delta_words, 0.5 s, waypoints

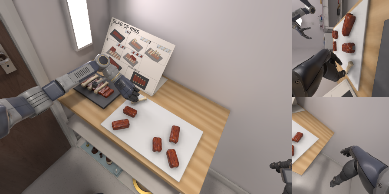R 380 408 91, 0 100 0, 56 0 83, 96, tips 15 -12 123, 21 106 124, 4 106 125, -13 107 122, -28 104 102. L 21 617 534, 63 73 27, -43 3 90, 9, tips 15 -29 124, 15 -64 126, 6 -44 74, -10 -40 66, -21 -39 60. Base. Camera 669, 9 75 66, 99 -12 0

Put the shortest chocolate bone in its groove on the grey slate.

R right 0 L down 29 open 3t500502500i500498499m500500500r500500500l500499500 B500500500
